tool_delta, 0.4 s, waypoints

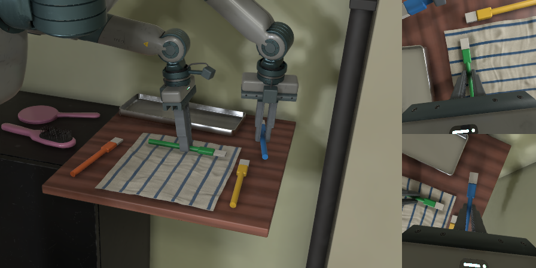R 185 584 1203, 1 99 16, 100 0 -4, 13. L -7 624 1215, 15 99 -4, -26 0 -97, 17. Base. Camera 641, 2 44 90, 100 -5 0

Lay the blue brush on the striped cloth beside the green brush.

R500500500500500500497 L503502458 B500500500
